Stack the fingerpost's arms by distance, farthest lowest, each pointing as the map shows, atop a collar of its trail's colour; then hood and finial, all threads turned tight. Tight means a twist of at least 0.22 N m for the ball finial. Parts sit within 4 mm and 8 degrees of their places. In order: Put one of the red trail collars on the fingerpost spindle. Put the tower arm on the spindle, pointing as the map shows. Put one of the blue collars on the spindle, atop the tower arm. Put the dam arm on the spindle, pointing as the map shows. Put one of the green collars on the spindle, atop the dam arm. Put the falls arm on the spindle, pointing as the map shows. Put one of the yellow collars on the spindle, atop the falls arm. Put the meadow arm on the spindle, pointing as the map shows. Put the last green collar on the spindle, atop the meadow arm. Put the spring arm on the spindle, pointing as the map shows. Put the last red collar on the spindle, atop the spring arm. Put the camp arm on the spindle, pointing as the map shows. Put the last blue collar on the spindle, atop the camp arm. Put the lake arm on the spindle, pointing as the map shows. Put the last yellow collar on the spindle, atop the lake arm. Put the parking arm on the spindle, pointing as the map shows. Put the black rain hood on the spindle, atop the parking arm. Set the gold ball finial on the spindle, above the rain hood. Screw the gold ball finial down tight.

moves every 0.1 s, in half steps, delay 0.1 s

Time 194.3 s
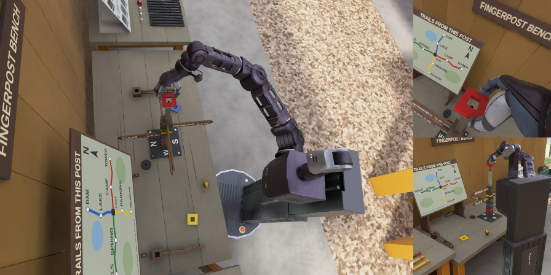C566 R502698367504595469402498480049t513509605i520570605m505570605r492535548l482535543e584681388

R503540500t500524496m500488498r500501499
R502532496498500501500e509514514
R503522495e508506509
R502514496
R502512499
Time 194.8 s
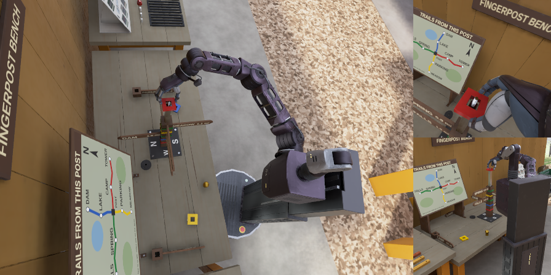C566 R503707367503594466402496481049t511509604i520570605m505571605r492536547l482535543e587686393

R502516499
R503524497
R502536496t503524496
R503552497
R503570497
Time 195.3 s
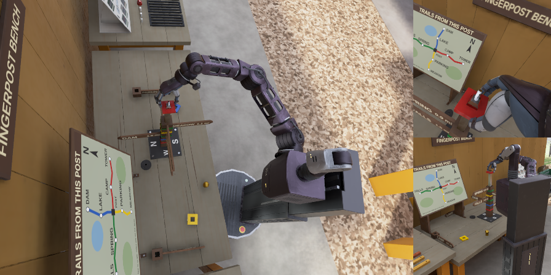C566 R502714367503594466402496481049t511509604i520570605m505571605r492536547l482535543e588689394

R503584497
R503584497e506532513
R503578497
R502566496
R503554497
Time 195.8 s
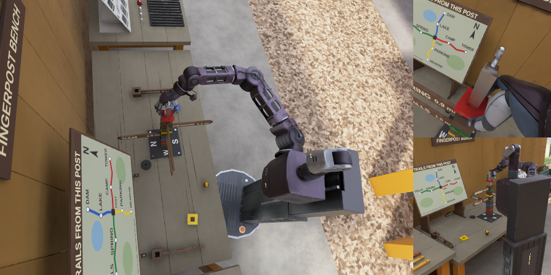C566 R503734367503594466402496481049t512509605i520570606m505571605r492536547l482535543e589697398

R503538497
R502526496t501518497i500491499m500491498
R502516496t500506500i500497500m500497500
R502508499t500499500i500501500m500501500
Rt500497500i500503500m500503500
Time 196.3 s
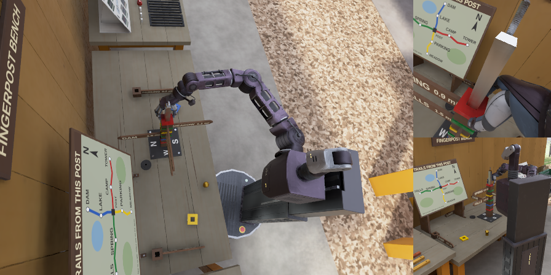C566 R502742367503594466402496481050t512508605i520571605m505571605r492536547l482535543e589702399

R502500496t500495500i500505500m500505500
R502498496t500490500i500509500m500509500r500498502l500500501
Rt500493500i500505500m500506500r500499503l500498505
Rm500503500r500498506l500499504
R501494502r500500504l500499502
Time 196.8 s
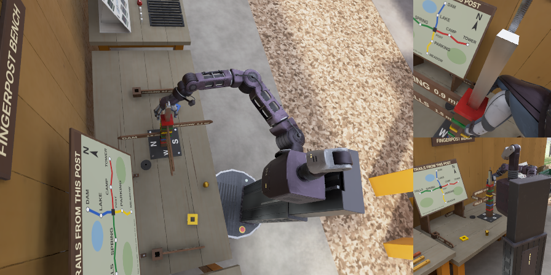C566 R502743367503594466402496481067t512499605i520579606m505580605r492535549l482534546e589702399

R500488510t500501500m500499500r500500502l501499502
R500480518r500500502l501499502
R497474525
R507468528502504499500
R524462530506508498500r500500502l500500501
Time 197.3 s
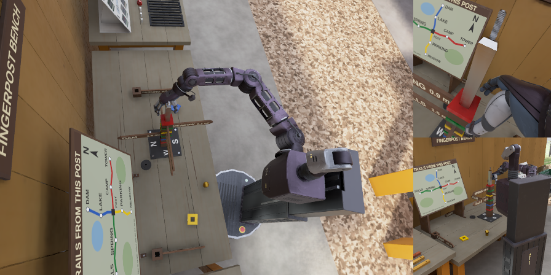C566 R502739372503594466402496481066t512500605i520579606m505579605r492534554l482533549e589702399

R543458527507514497500l500500501e545468523
R559456525507518497500
R573460510508518494500t501503500i500499500m500498500
R586468489508518491500t501510501i500495501m500495500r500500499l500500499
R590478468510518490500t500504500i500498500m500497500r500499500l500501500
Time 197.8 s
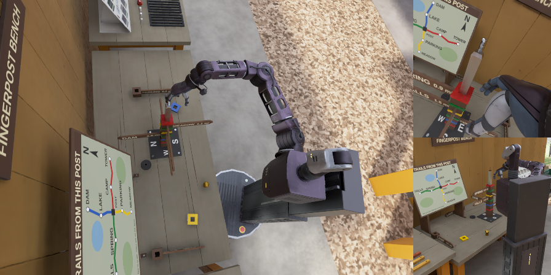C566 R515729378503596471400501494064t512501605i520578606m505578605r492534555l482533550e601695404

R590486453508516488500t500498500i500500499m500501500l500500501
R578492447506512488500i500502499m500502500l500500501
R563498451504508492500e528490506
R545500461502506493500
R531500472
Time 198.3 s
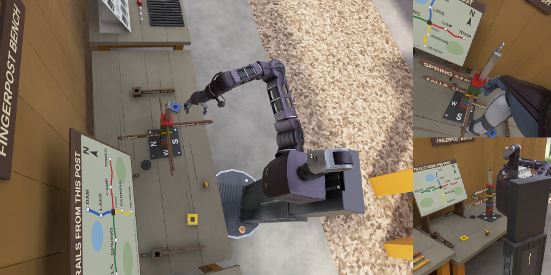C566 R535727367507597476401508506063t512501605i520577605m505577605r492533555l482533550e613693409

R516500485
R507500492500500497500
hold
hold
hold
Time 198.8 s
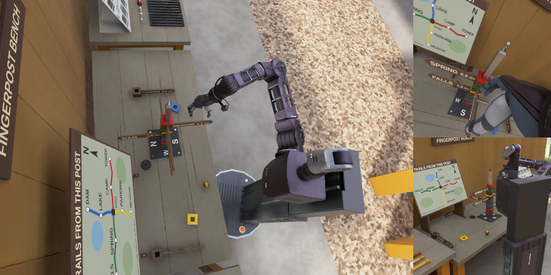C566 R538727365509597477401511508063t513501605i520577605m505577605r492533555l482533550e615692409

hold
hold
R499500498
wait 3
B500500503
B500500511
B500500524
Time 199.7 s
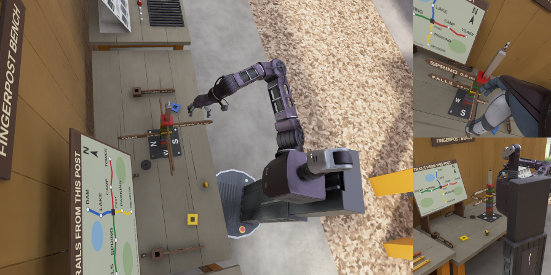C566 R538727365509597477401511507063t513501605i520577605m505577605r492533555l482533550e614692409

B500501536
B501501548
B501502558
B501502566
B500502571
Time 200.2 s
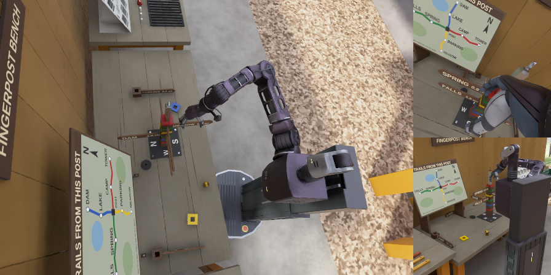C566 R529727348512597478401511493063t513501605i520577605m505577605r492533555l482533550e598692403

B500501577
B500502579
B501502579
B501502577
B501501573
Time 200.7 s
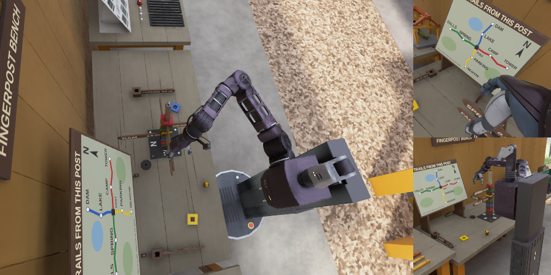C566 R518727313518597482407511466063t513501605i520577605m505577605r492533555l482533550e569692384

B500501566
B500501559
B500502549
B501501538
B501501525
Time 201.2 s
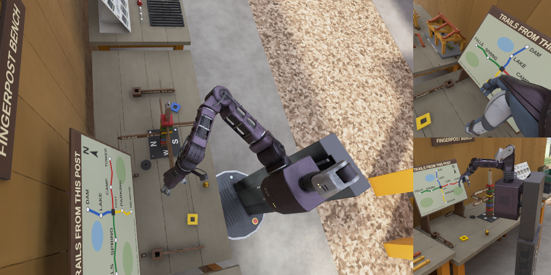C566 R516727282521597487417511445063t513501605i520577605m505577605r492533555l482533550e550692363

B500500512
hold
hold
hold
hold
